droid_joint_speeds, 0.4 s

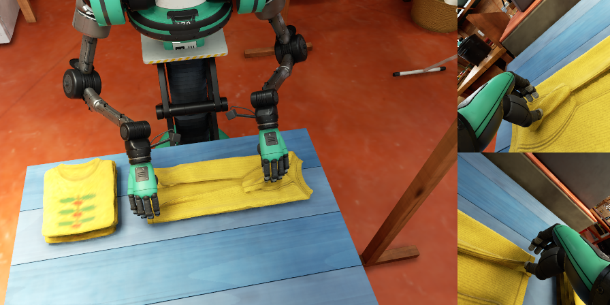R joints 20 27 -29 107 3 -63 38, 549 -153 45, 21 2 -98, 98 0 21, 23, tips 15 28 125, 21 65 125, 4 66 125, -12 66 122, -28 68 109. L joints 7 31 -22 120 2 -64 36, 495 182 50, 21 0 -98, -98 0 -21, 23, tips 15 -28 125, 21 -66 126, 4 -66 125, -12 -66 121, -28 -68 109. Torso joints 253. Base. Camera 1113 -51 988, -60 11 -79, 18 98 1

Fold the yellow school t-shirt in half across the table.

[0.26, -0.08, 0.00, -0.14, 0.27, -0.35, -0.16, 0.69, 0.000, -0.007, 0.000, 0.000, 0.009, 0.000, 0.000, 0.009, 0.000, 0.000, 0.007, 0.000, 0.000, 0.005, 0.000, 0.31, -0.07, -0.01, -0.13, 0.31, -0.39, -0.16, 0.69, 0.000, 0.006, 0.000, 0.000, -0.007, 0.000, 0.000, -0.007, 0.000, 0.000, -0.008, 0.000, 0.000, -0.007, 0.000, 0.000, 0.000, 0.000, 0.000]
